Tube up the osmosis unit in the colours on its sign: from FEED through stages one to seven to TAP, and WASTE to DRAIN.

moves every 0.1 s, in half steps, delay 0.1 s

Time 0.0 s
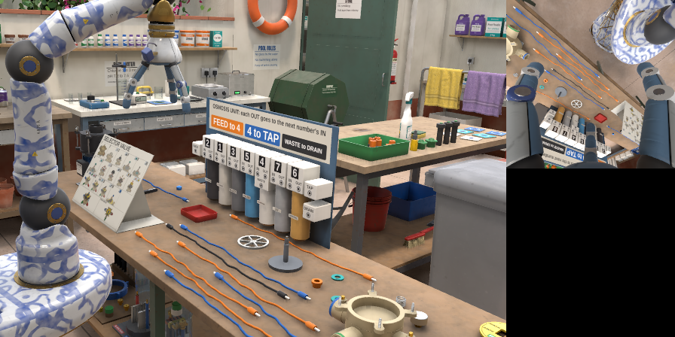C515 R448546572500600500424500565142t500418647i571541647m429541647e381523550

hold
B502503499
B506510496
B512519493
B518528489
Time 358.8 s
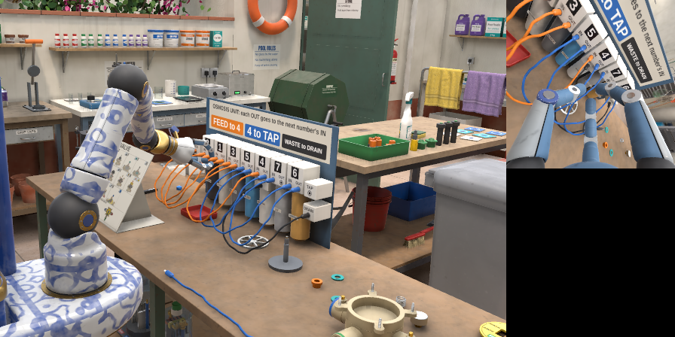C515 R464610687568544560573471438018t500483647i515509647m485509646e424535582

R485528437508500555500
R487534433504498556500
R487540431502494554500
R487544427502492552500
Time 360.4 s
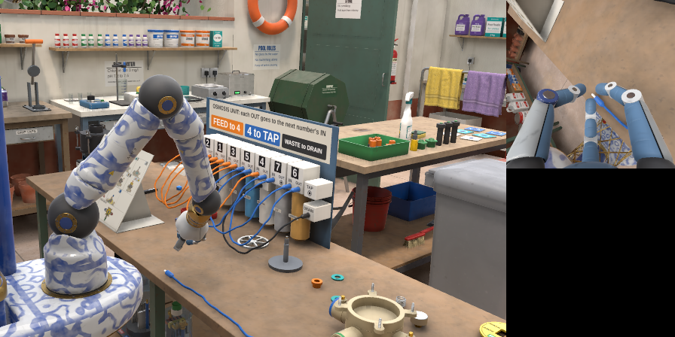C515 R453658620463568563547572449018t500483647i515509647m485509646e457545549

R499552454497496518500
R498538472497498512500
R497520486
hold
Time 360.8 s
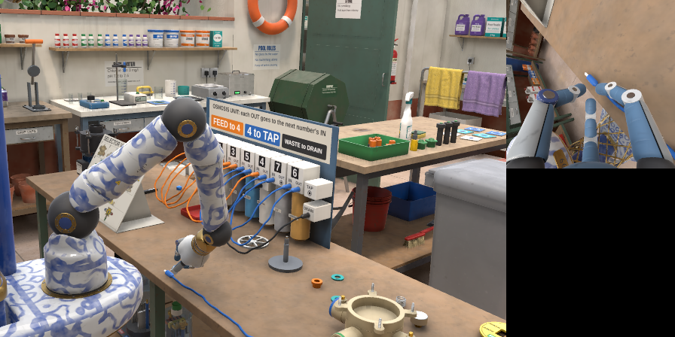C515 R452668612453564561539577449018t500483647i515509647m485509646e465552547

R500500500
hold
R500502502
R493512508500498500500
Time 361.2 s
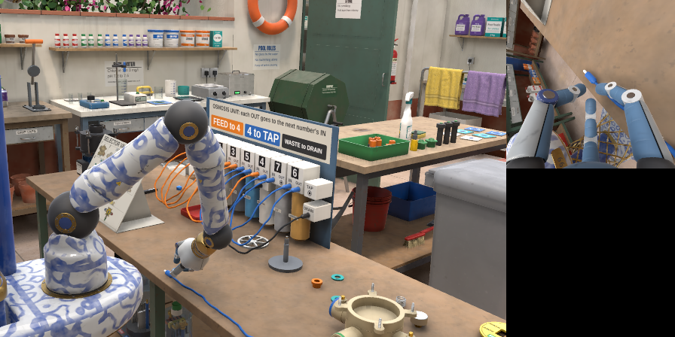C515 R452668612453564561539577449018t500483647i515509647m485509646e465552548

R487522517
R482528523502498500500
R482530523502498500500
R485528517
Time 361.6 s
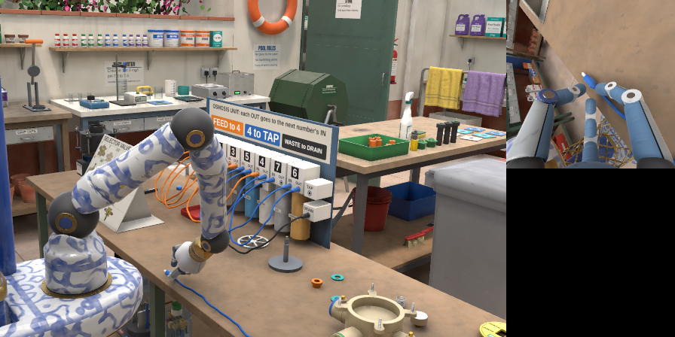C515 R449674616452564561540577450018t500483647i515509647m485509646e469558549

R489524513500498500500
R493520508
R498518504t500503500i497499500m502499500
R498514502t500505500i496499500m504499500
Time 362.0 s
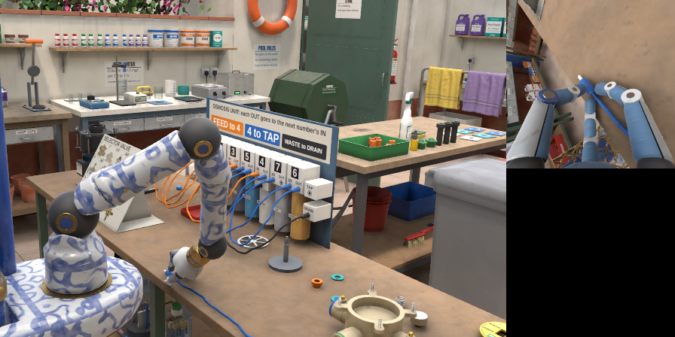C515 R448678617451563560540577451015t500484647i514505646m486505645e472562551

R498512502t500505500i496501501
R500510502t500499500i496502501m503502502
Rt500499499i496502501m503502501
Rt500500499i495502501m504502501
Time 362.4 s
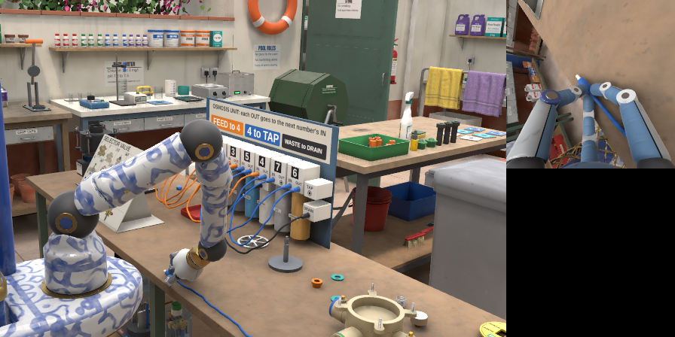C515 R447679617451563560540578451009t500484647i510501646m489501645e473563550

Ri495502501m504503501
R498506502t500501500i500505501m505503501
R498502502t500504498i496503498m504503499
R498488502t500508497i491500496m508501497
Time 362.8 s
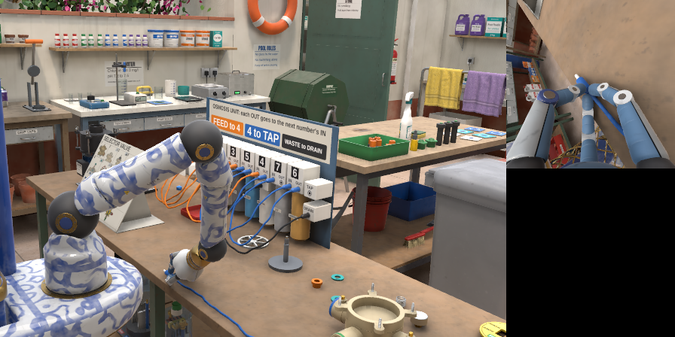C515 R447679617451563560540577451008t500483647i510500646m491500646e473563550

R500468502
R500446500
R500432500
R500430500
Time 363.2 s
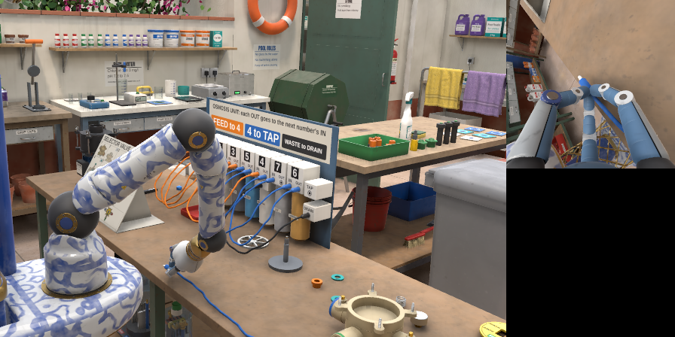C515 R447669618452564560540577451003t500490645i509502646m491502646e466554551

R498434500
R500446500
R500460500
R500478500
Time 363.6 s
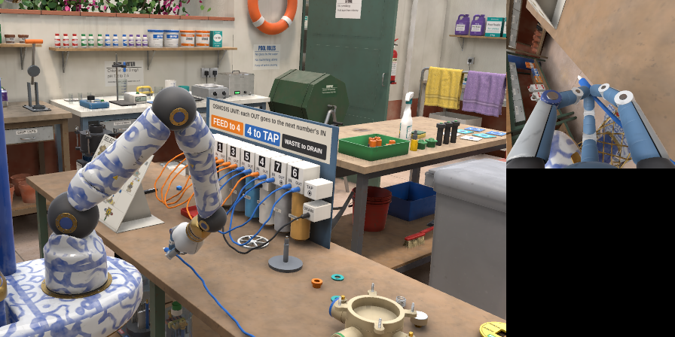C515 R447657617452564560540577450003t500490645i509502646m491502646e456544551

hold
hold
hold
R497484510500502500500
R496464522500504500500
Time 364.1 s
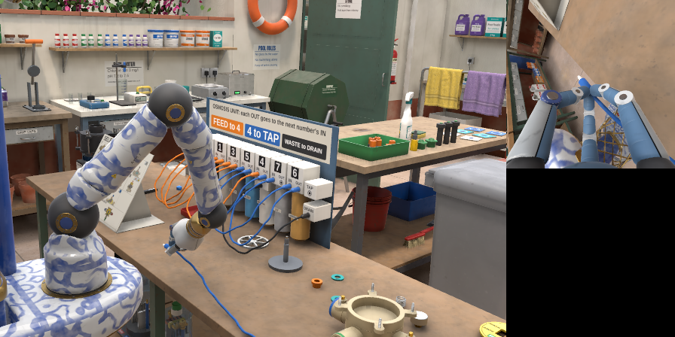C515 R447656618452564560540577451003t500490645i509502646m491502646e455543551

R501446536500510500500
R513436547498516500500
R527430562498524498500
R539428575498532498500
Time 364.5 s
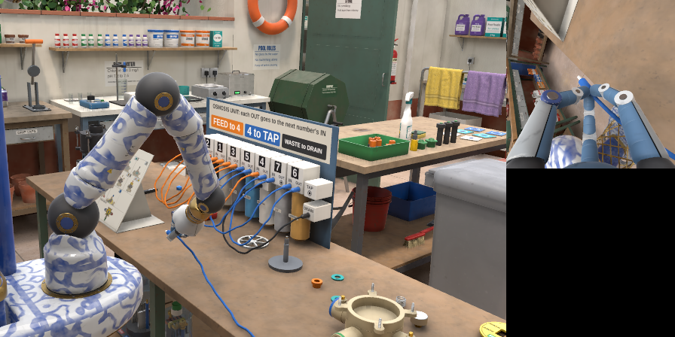C515 R449645626457565563536576446003t500490645i509502646m491502646e444535553

R550430582498540498500
R556436582496544498500
R560444579498548498500
R565450577500550498500
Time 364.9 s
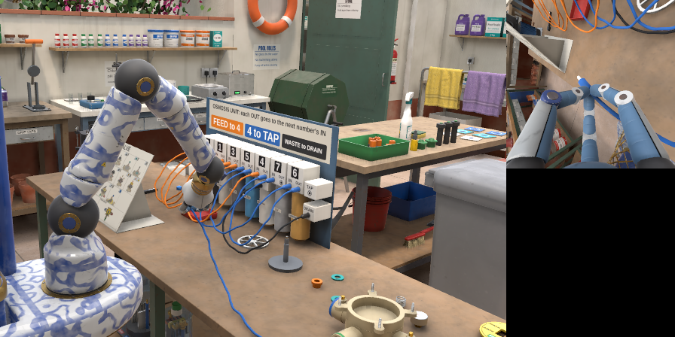C515 R460631643478567571520574436003t500490645i509502646m491502646e434531557

R569458575500552500500
R569464573500554500500
R569472569502556498500
R569478565504556496500
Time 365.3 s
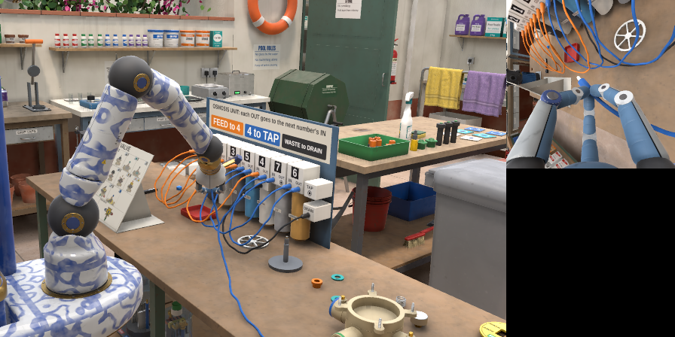C515 R475622659505568574495574433003t500490645i509502646m491502646e432531562

R568484563506558496500
R568490561506558496500
R566496559506558494500e516526557
R568502559509556493500e523534564
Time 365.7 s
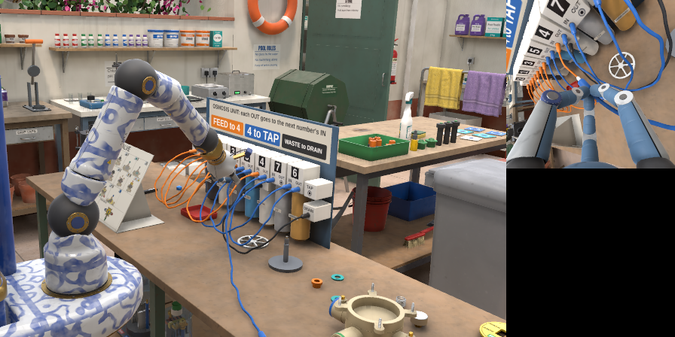C515 R490620672535564568470577443003t500490645i509502646m491502646e435535572

R566512559509554493500e533546569
R566524557507550492500
R560534551505538492500
R553538544505526492500
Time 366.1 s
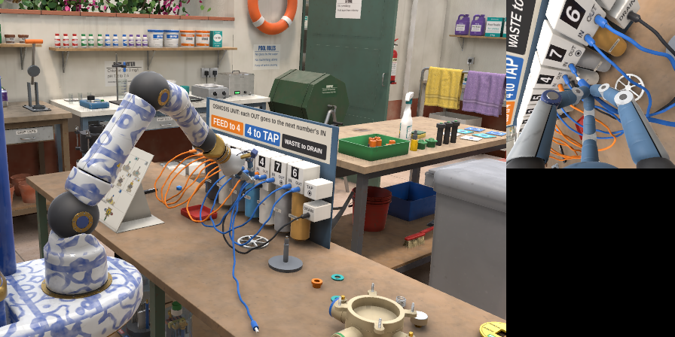C515 R504623684560559554455581461003t500490645i509502646m491502646e442545587

R542536531502514494500
R530530522500506496500
R517518509
hold
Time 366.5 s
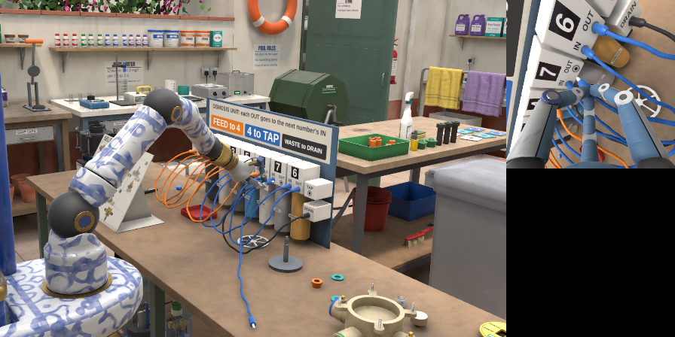C515 R511629691566557549454582466003t500490645i509502646m491502646e445553593

R502502500
hold
hold
hold
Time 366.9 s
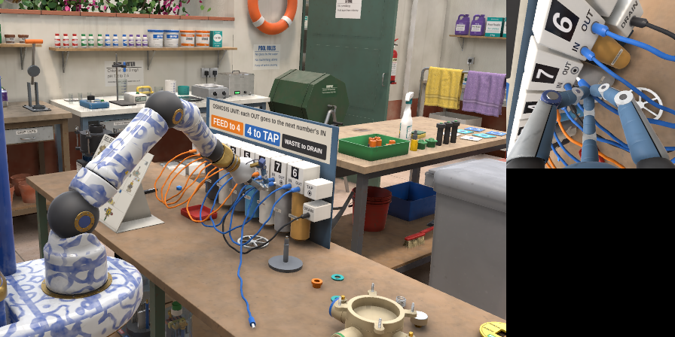C515 R512630691567556549455583466003t500490645i509502646m491502646e446554594

hold
hold
R508498507500510504500
R513498511498516506500
R513500513498514504500
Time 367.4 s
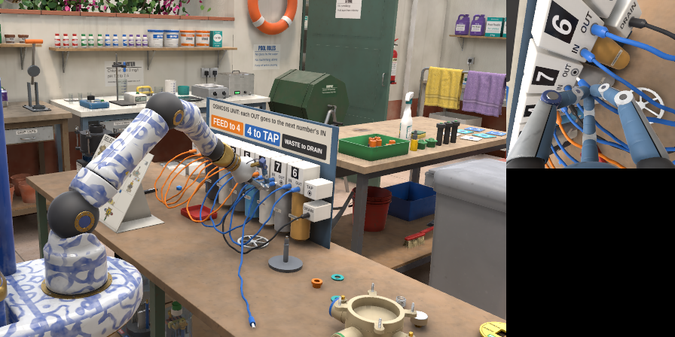C515 R513629692568558545451581468003t500490645i509502646m491502646e446556596

R513500509498508502500
R512498507
R512498507
R511498509
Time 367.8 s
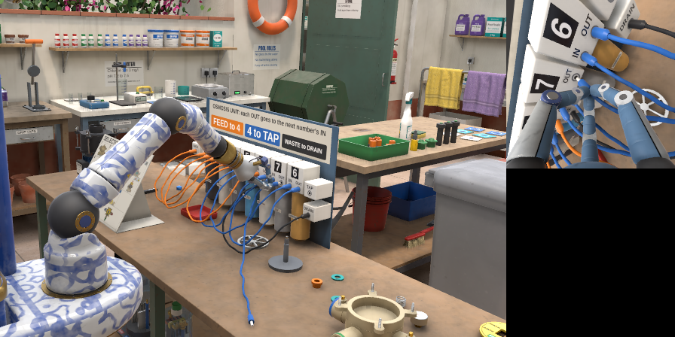C515 R516630694569559542449581469003t500490645i509502646m491502646e447559598

R511498509
R511498509
R513498509
R517498509i491497496
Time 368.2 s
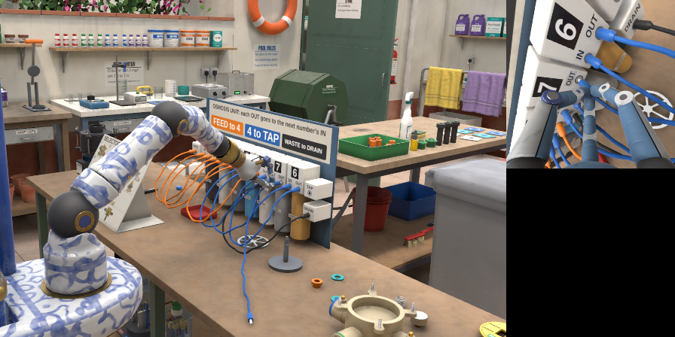C515 R518629695569559542449580469003t500491644i509503647m491503646e448561599

R519500509
R519498509
R523502512
R527502514
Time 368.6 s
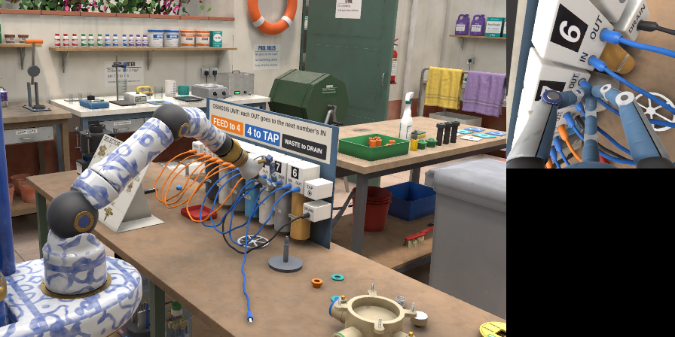C515 R520629697569560542449580469005t500491644i509506647m491507647e449563600

R527502514
R521504512
hold
Rm507492496
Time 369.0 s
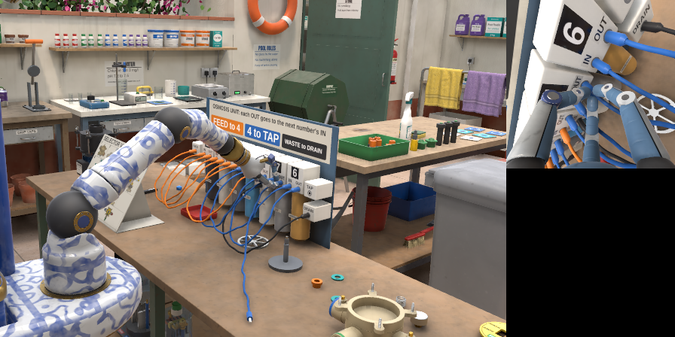C515 R521628698568560542449580469007t500491644i511507648m492509646e450565600

hold
R504504502500500500500
hold
hold
hold
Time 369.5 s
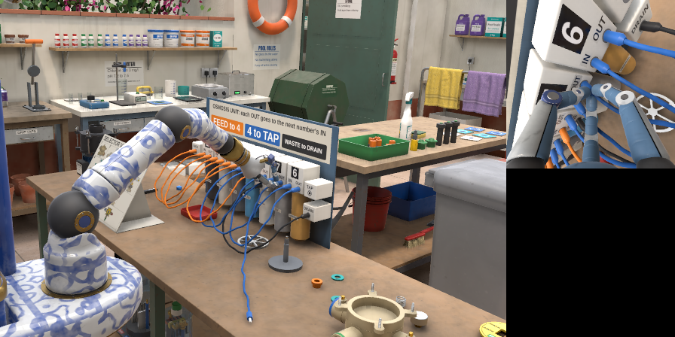C515 R520629697568561541448580469005t500491644i510505647m491507646e450564600

hold
hold
R502502498502500498500
R495504492502498496500
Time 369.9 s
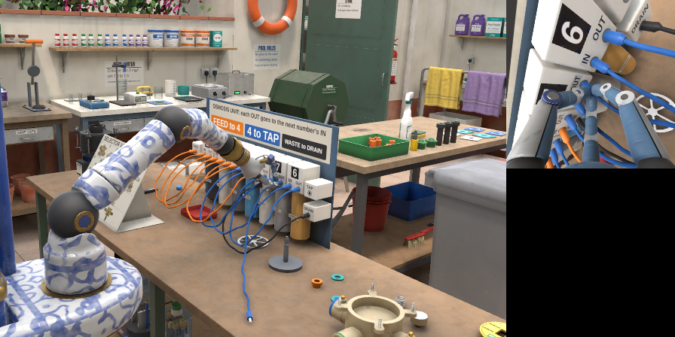C515 R520629697568560542449580469005t500491644i510504647m491506646e450563600

R491502489t500498501i493498497m504497498
R489500489t500495502i501504499m499502500
R487494491t500493502i506507500m496505500
R487486489500502500500i507507500m495506500
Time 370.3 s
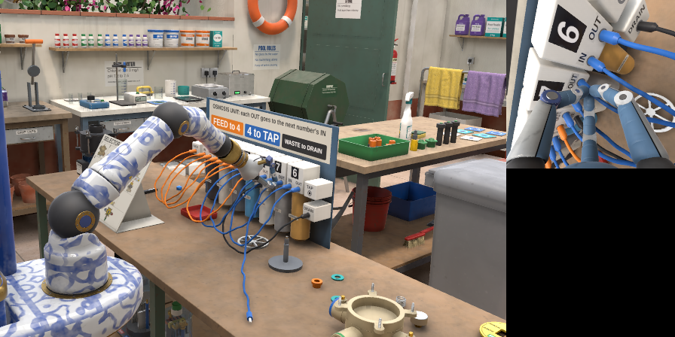C515 R518629695569559543450581469009t500486646i510505646m489505646e448560598

R488482479500506500500i506505501
R487482465500510502500i503502500
R482480445500518502500i501500500
R480482424498526504500
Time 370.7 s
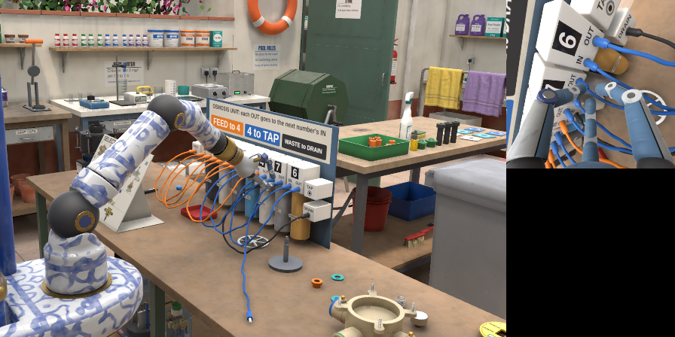C515 R515625688571559538447581473019t500483647i515509646m485509646e445554595

R477488406498536504500
R476494392498544506500m501500500
R476500388498548506500
R480506388498550506500
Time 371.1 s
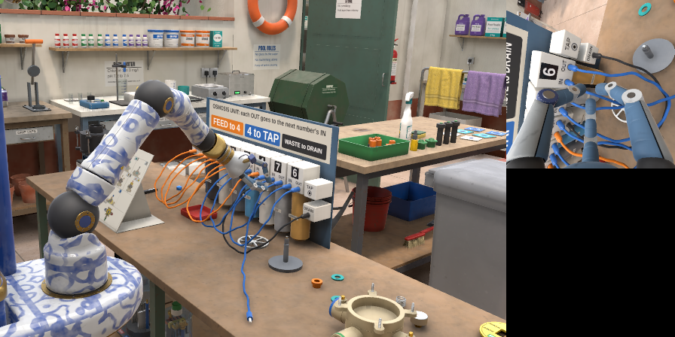C515 R510623666577562516439579489018t500483647i515508646m485509646e438545589

R484514391498552506500
R486520393498554506500
R488526395500554506500
R489532399500554506500
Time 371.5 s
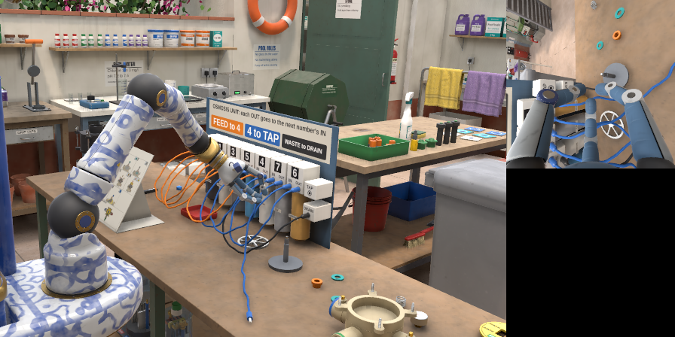C515 R507627642575565487437576512018t500483647i515508646m486509646e436542586

R491536401500556504500
R493540403498556502500
R495542405498556502500
R497546408500558502500
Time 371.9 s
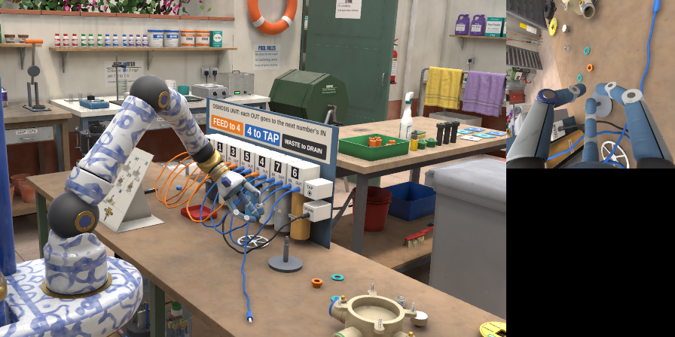C515 R505635621564566460445576536018t500483647i515508646m486509646e439544587

R497552410500558502500
R499554412500556502500
R499556412500554500500
R498560414498554500500
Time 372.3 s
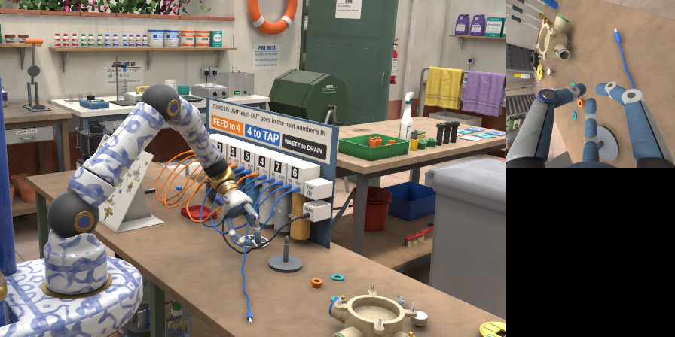C515 R504646602542566438464575555018t500483647i515508646m486509646e446550589

R498564416498554500500
R498566420498550500500
R497564426498544500500
R497560438498534502500
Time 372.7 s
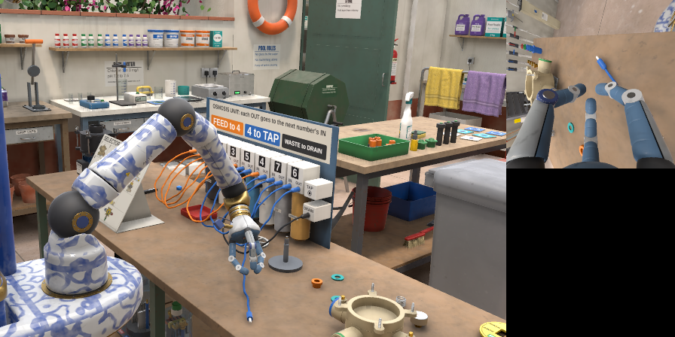C515 R503660584517565426486576563018t500483647i515508646m486509646e456560589

R497550456500522502500
R500538472500512500500
R501522486
R500508496
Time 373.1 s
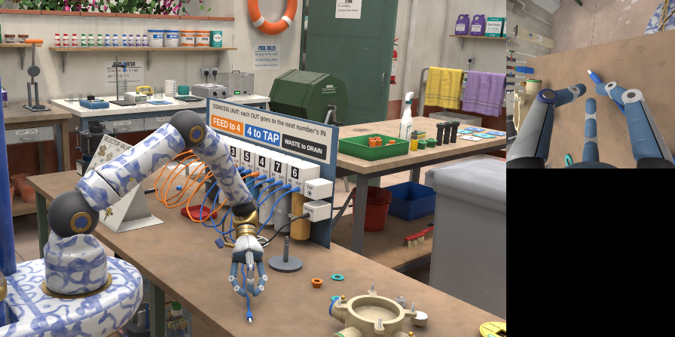C515 R503669577509564424493577564018t500483647i515508646m486509646e461565589

hold
hold
hold
hold
R498510494500502500500
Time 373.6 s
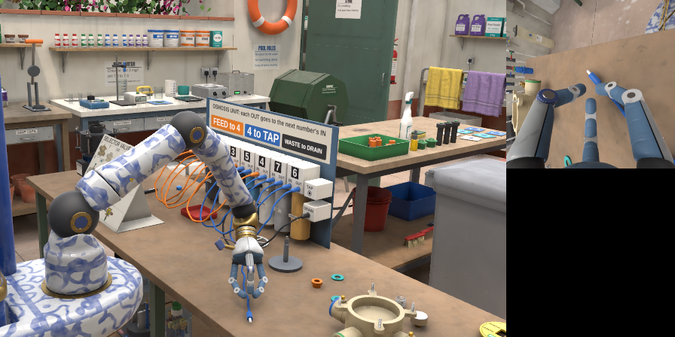C515 R503669577509564424493577564018t500483647i515508646m486509646e461565589

R497522486
R497530482500502500500
R497530484500502500500
R499526488
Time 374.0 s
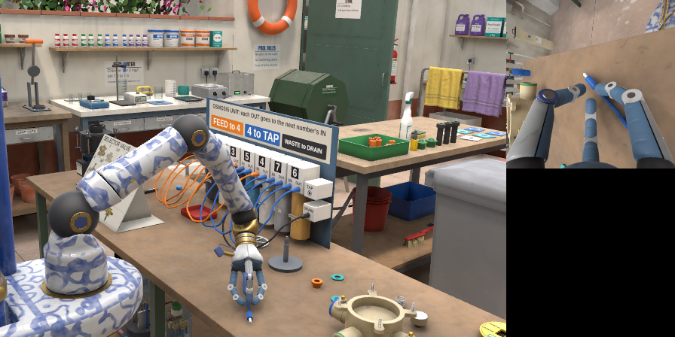C515 R502674574508564424494577564018t500483647i515508646m486509646e463568589

R501520492
R500516494
R500514496t500503500i498499500m502499500
R500512498t500505500i496498500m503497500
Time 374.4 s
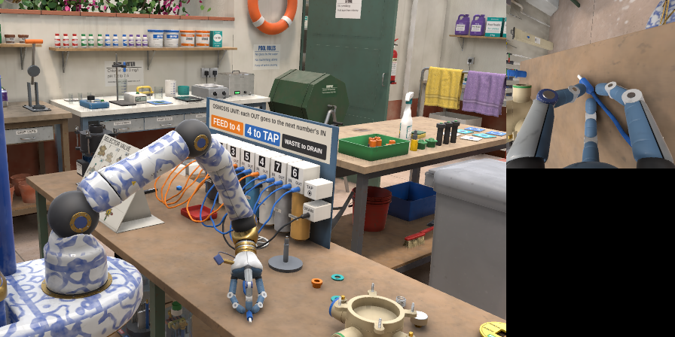C515 R502678573507564424494577564016t500484647i515507646m486507646e464570589

R500510498t500505500m503499501
R500508498t500505500i496501501m503500501
Rt500500499i496501501m504501501
Rt500500499i496501501m505501501
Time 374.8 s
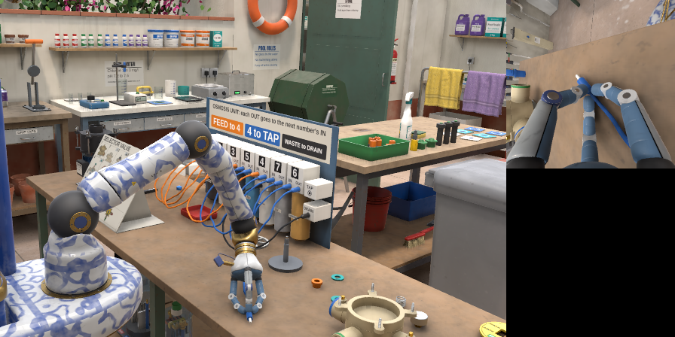C515 R502679573508564424494577564008t500486647i510503646m489503646e464571590

Rt500500499i495500500m505500500
Ri495501500m505500500
R498502498i494501500m506500500
R500486498i494500500m507500500
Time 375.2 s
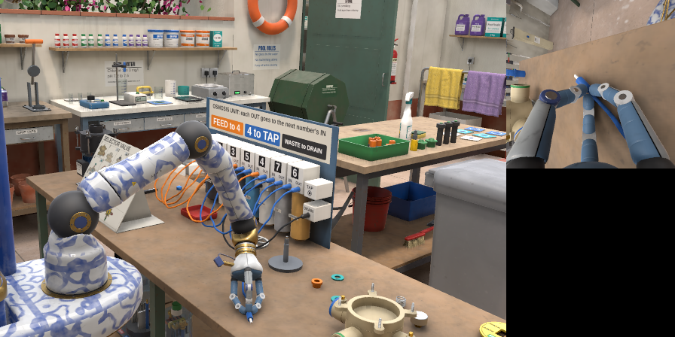C515 R502679573508564424494577564006t500486647i509501647m491501647e464571590

R500466498i493500499m502503499e495476486
R500444498i491498498
R498432498t500503499i492498496m509497496
R498430500498502500500t500506497i489495493m515494493
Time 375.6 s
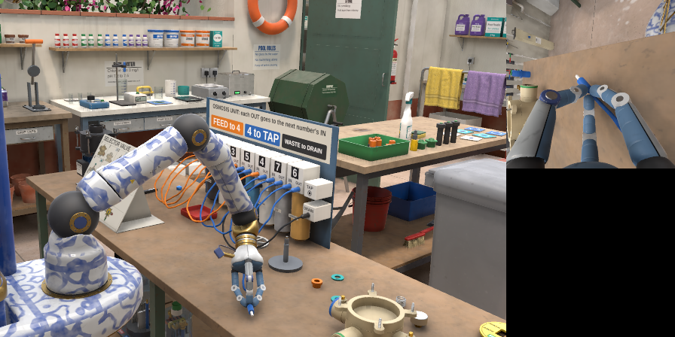C515 R502669573508564424494576564005t500487646i506503648m489503648e461564586

R500434500t500504500i496499498m505501498
R500446500t500503501
R500460500t500501500i492498496m509499496
R500480500t500504497i487494493m515495493
